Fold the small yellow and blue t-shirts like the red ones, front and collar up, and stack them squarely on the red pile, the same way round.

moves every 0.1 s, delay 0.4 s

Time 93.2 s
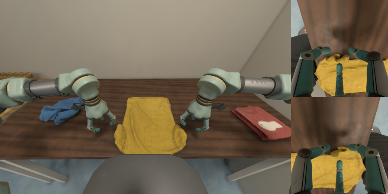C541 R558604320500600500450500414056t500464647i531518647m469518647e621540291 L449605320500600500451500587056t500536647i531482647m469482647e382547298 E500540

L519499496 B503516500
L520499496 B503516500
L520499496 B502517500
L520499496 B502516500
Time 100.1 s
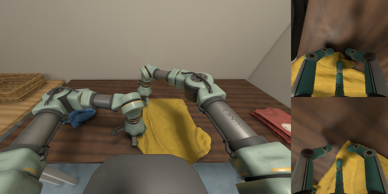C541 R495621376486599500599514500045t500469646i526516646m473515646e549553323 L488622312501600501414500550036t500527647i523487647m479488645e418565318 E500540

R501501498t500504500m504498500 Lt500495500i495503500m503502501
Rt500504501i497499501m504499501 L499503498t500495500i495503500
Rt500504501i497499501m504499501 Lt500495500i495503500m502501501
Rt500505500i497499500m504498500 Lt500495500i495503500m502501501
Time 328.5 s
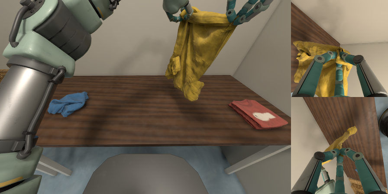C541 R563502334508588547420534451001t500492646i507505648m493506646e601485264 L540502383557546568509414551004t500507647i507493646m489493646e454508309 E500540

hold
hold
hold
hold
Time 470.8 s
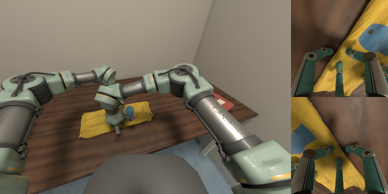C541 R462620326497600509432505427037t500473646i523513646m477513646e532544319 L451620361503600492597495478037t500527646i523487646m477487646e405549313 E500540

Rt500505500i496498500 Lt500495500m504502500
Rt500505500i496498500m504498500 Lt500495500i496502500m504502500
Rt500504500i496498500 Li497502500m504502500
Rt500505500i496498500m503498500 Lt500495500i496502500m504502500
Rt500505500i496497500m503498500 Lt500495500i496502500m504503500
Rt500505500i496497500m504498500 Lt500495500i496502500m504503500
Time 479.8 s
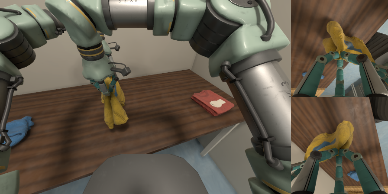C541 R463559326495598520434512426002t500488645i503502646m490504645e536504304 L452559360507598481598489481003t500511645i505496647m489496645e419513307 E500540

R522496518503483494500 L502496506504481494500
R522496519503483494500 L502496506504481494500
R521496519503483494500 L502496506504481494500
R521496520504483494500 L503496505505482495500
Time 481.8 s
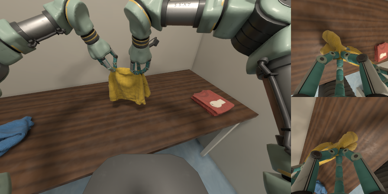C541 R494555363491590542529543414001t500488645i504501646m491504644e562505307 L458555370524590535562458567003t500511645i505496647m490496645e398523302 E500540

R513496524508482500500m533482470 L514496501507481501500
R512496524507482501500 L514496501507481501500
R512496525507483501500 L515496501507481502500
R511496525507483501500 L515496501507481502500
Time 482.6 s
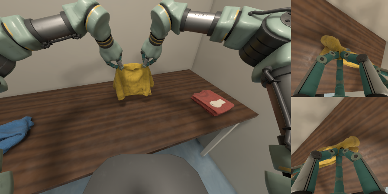C541 R502552381473583549560555442001t500488645i504501646m491504644e574514310 L466553372502583556529446579003t500511645i506497647m490496645e406517304 E500540

R507496523507482504500 L518495503506481504500
R507497523507482504500 L518495503506481504500
R507496523507483504500 L519496504506481504500
R506497522507483504500 L519496504506482505500
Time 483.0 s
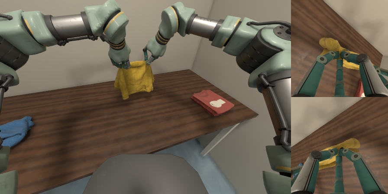C541 R504552390461578549569560459001t500488645i503501646m491504644e576520312 L471552374486578561512440579003t500511645i506497647m490496645e417513307 E500540

R504497520506484503500i465480463 L518496503505483504500
R503497516505486503500 L516497503504486504500
R502497512504489502500 L512497502504489502500
R501498507503493501500 L508498501503492502500
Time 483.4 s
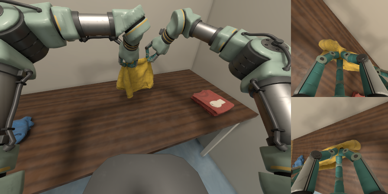C541 R506551398448572545573566479001t500488645i503501646m491503644e575526315 L477551375468573561498435576003t500511645i506497647m491496645e433508308 E500540

R500498503502496501500
L501498499
hold
hold
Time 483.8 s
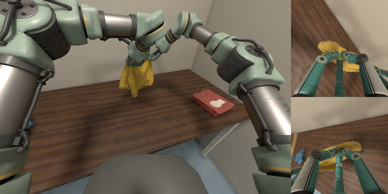C541 R507550404440569540573568492001t500488645i503501646m491503644e569529317 L482550377457569558489432572003t500511645i506497647m491496645e445507308 E500540

hold
hold
hold
R498499497 L498499499
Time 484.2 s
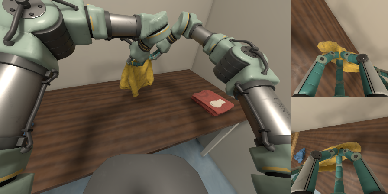C541 R507550404438568539572569494001t500488645i503501646m491503644e568530318 L482550377456568558489431572003t500511645i506497647m491496645e446507308 E500540

R498499497500500499500
hold
hold
hold
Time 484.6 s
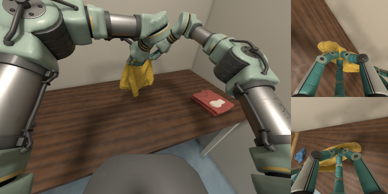C541 R507550404438568540572569494001t500488645i503501646m491503644e568530317 L482550377456568558489431572003t500511645i506497647m491496645e446507308 E500540

hold
hold
hold
hold
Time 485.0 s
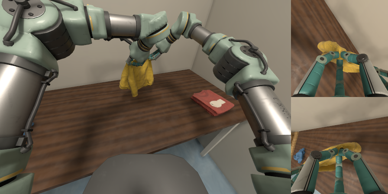C541 R507550404439569539573568494001t500488645i503501646m491503644e568530317 L482550377456568558489431572003t500511645i506497647m491496645e446507308 E500540

hold
B502496496
B506487486
B511475473
B516463460
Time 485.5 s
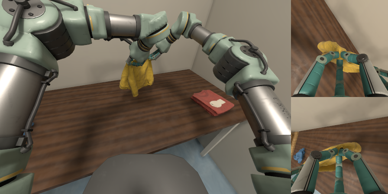C541 R507550404439569539573568494001t500488645i503501646m491503644e567530317 L482550377456568558489431572003t500511645i506497647m491496645e446507308 E500540

B520452449
B522445442
B523443440
B523444440
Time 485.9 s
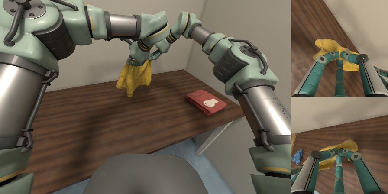C540 R508550405440569540573568494001t500488645i503501646m491503644e570530318 L483550377456569558488431572003t500511645i506497647m491496645e449507309 E500540

B522447443
R497497495 B519454450
B515463460
B511475473
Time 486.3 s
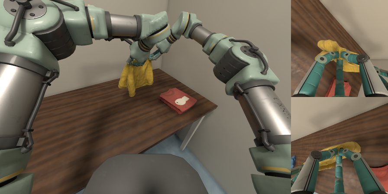C541 R506550404439569539573568494001t500488645i503501646m491503644e567529317 L482550377455568558489432572003t500511645i506497647m491496645e445507308 E500540

B505488487
hold
hold
hold
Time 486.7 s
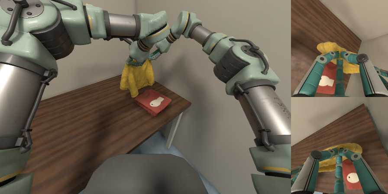C541 R506550404438568539572569494001t500488645i503501646m491503644e565529317 L481550376455568558489432572003t500511645i506497647m491496645e443507307 E500540

hold
hold
hold
hold
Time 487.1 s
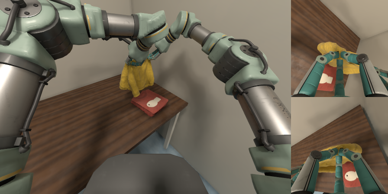C541 R506549404439569539573568494001t500488645i503501646m491503644e568529318 L482550377456568558488431572003t500511645i506497647m491496645e447507309 E500540

hold
hold
hold
hold
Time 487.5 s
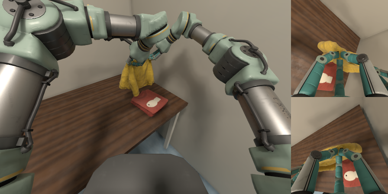C541 R507550404439569539573568494001t500488645i503501646m491503644e567530317 L482550377455568558489432572003t500511645i506497647m491496645e446507308 E500540

hold
hold
hold
hold
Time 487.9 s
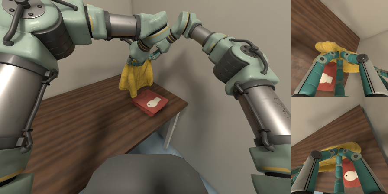C541 R507550404439569539573568494001t500488645i503501646m491503644e568529317 L482550377456568558489431572003t500511645i506497647m491496645e446507308 E500540

hold
hold
hold
hold
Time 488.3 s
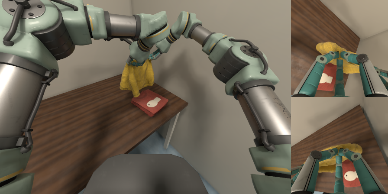C541 R507550404439569539573568494001t500488645i503501646m491503644e568529317 L482550377456568558489431572003t500511645i506497647m491496645e446507308 E500540

hold
hold
hold
hold
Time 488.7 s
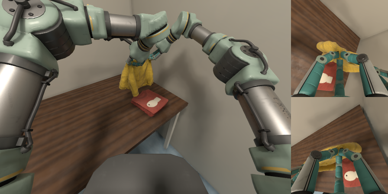C541 R507550404439569539573568494001t500488645i503501646m491503644e568529317 L482550377456568558489431572003t500511645i506497647m491496645e446507308 E500540

hold
hold
hold
hold
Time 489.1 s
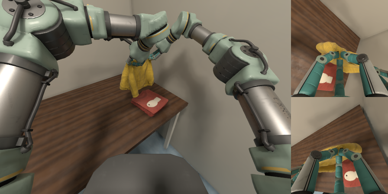C541 R507550404439569539573568494001t500488645i503501646m491503644e568529317 L482550377456568558489431572003t500511645i506497647m491496645e446507308 E500540

hold
hold
hold
hold
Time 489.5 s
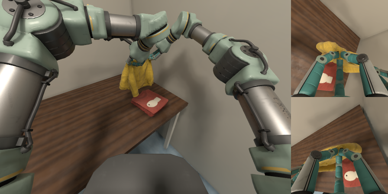C541 R507550404439569539573568494001t500488645i503501646m491503644e568529317 L482550377456568558489431572003t500511645i506497647m491496645e446507308 E500540

hold
hold
hold
hold
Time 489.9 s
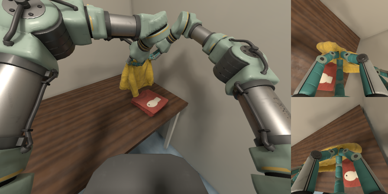C541 R507550404439569539573568494001t500488645i503501646m491503644e568529317 L482550377456568558489431572003t500511645i506497647m491496645e446507308 E500540

hold
R496501499 L496501500
R492504501501500501500 L493503503500499501500
R487508504502500501500 L488507506501499502500
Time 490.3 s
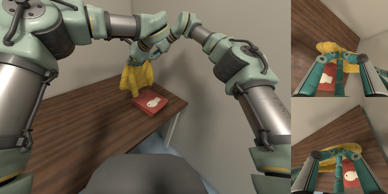C541 R507550404439569539573568494001t500488645i503501646m491503644e568529317 L482550377456568558489431572003t500511645i506497647m491496645e446507308 E500540

R484512506503500501500 L485511508501499503500
R483516507504500502500 L483516507501498504500
R484519505505501502500 L485520506501498504500
R491523501 L492522502
R499524496501500499500 L500524497499499501500
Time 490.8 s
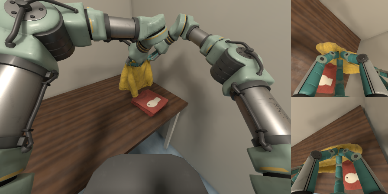C541 R503553406438568540572569495001t500488645i503501646m491503644e565532319 L479552379454567558489431571003t500511645i506497647m491496645e445509309 E500540

R508523491499500498500 L507523491498499499500e506509505
R512521486498500497500 L512521487497500497500e508507504
R515520484497500496500 L514520485497500496500
R516520483496499496500 L515520484496500496500
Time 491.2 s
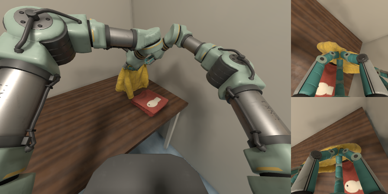C541 R500560408438565543571570497001t500488645i503501646m491503644e567537319 L475560380450565557490430571003t500511645i506497647m491496645e444512311 E500540

R516519484496499495500 L515519485496500495500
R516519484496500495500 L515519485496500495500
R515518484496500495500 L516518484496501495500
R516517483496500496500 L517518483496501495500
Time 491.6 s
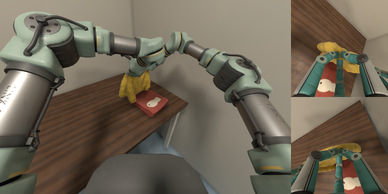C541 R504568403440569541574567496001t500488645i503501646m491503644e574540319 L480568376453569555487433573003t500511645i506497647m491496645e446514313 E500540

R516517483496500496500 L517518483496501496500
R517517483496500495500 L516517484496500496500
R517518483496499495500 L516517484496500496500
R516518483496499495500 L516518484496500495500
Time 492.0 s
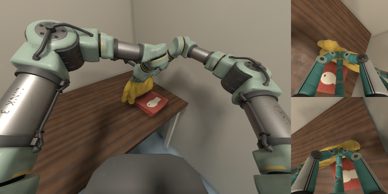C541 R510575398444574537578562493001t500488645i503501646m491503644e581541317 L486575371457574551484438577003t500511645i506497647m491496645e447518314 E500540

R516518484495500495500 L516518484495500495500
R515518484495500495500 L515519484495500495500
R515518484495500495500 L515518485496500495500
R515518484496499495500 L515518485496501495500
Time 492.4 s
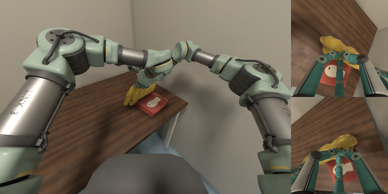C541 R516582393448579533581558491001t500488645i503501646m491503644e587542315 L492582366461579548481442579003t500511645i506497647m491496645e449521316 E500540

R515519484496499495500 L516518485496501495500
R515518484496500495500 L515519484495501495500
R515518484495500494500 L515519484495500494500
R515518484494500493500 L514519484495500494500
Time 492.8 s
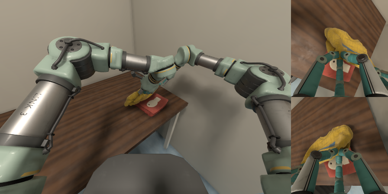C541 R522589388453583529584552488001t500488645i503501646m491503644e591543313 L497588361466583544478448582003t500511645i506497647m491496645e451526317 E500540

R515518485494499493500 L515519485495500494500
R515518485494499493500 L515519485494501493500
R515519485494500493500 L515518485494501493500
R515519485494500492500 L514519485493501492500
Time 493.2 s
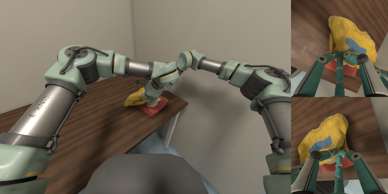C541 R527596382458588524588546485001t500488645i503501646m491503644e595544312 L503596355471587539476454585003t500511645i506497647m491496645e452532319 E500540

R513518486494500493500 L512517487494500493500
R510515488494499493500 L510516489494500493500
R507512491495499495500 L507512492495500494500
R504508494496500496500 L504509494496500495500
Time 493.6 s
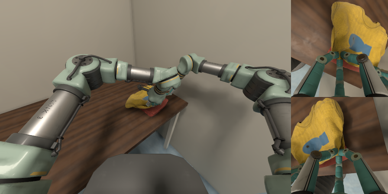C541 R533603377465592517591538483001t500488645i503501646m491503644e596544311 L509603350479592533473462589003t500511645i506497647m491496645e452538321 E500540

R502504496498500497500
R500501498
L500500498
hold
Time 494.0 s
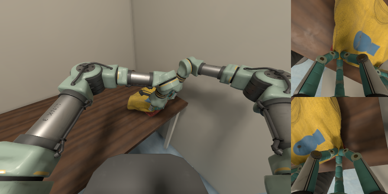C541 R537608374471595511593531481001t500488645i503501646m491503644e596544311 L512608347485595527471470591002t500511645i506497647m491496645e452544322 E500540

hold
hold
hold
hold
hold
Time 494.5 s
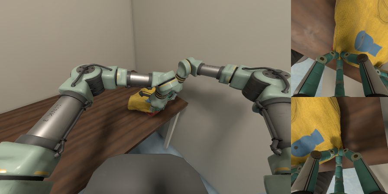C541 R537608374472596511594529481001t500488645i503501646m491503644e596544312 L513608347486596526470471591002t500511645i506497647m491496645e451545322 E500540

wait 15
R498493500500500500500 L498494500500500501500
R496486502501500501500 L495487502501500502500
R492477505502500502500 L492477505502500502500
R489470507503500503500 L489470508503500502500
R485465510503500503500 L486464510503500503500
R483462512503501503500 L484462512503500504500
R481462514504501504500 L482462514504500504500
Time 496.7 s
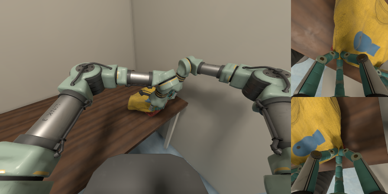C541 R536605375471595512593530482001t500488645i503501646m491503644e595543312 L511605348485595527471470591002t500511645i506497647m491496645e451542321 E500540

R481463515504501505500 L480463517504500505500
R480465517505500505500 L479465518504499505500
R479465518505500505500 L479465518504499505500
R478465517505500505500 L479465517505499505500
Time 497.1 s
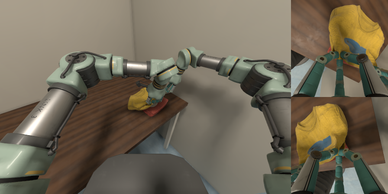C541 R531593380467593515592535482001t500488645i503501646m491503644e591538313 L507593353481593531472465589002t500511645i506497647m491496645e449532319 E500540

R479464516504501505500 L479464516505500505500
R481462513504501505500 L480462513505500505500e496481492
R483460509504501504500 L482460510505500504500
R484459506505500504500 L484459506504500504500
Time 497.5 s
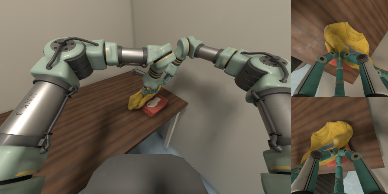C541 R524581386462590520590541484001t500488645i503501646m491503644e584534315 L499581359475590535474459587002t500511645i506497647m491496645e447523316 E500540

R484458504505500504500 L484458503504500504500
R484458501504500504500 L485458501504499504500
R485458498504500504500 L485458499504499504500
R485458494503499504500 L486458495503498504500
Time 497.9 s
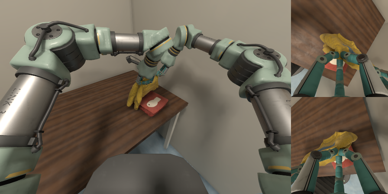C541 R518568391457587525587547486001t500488645i503501646m491503644e577529315 L493568364471587540476453585002t500511645i506497647m491496645e445515313 E500540

R487458490502498503500 L487458490503497502500
R489461484500495501500 L490461482501495500500
R490464478499493500500 L494464476501494499500
R492468473498492499500 L497467470500494498500
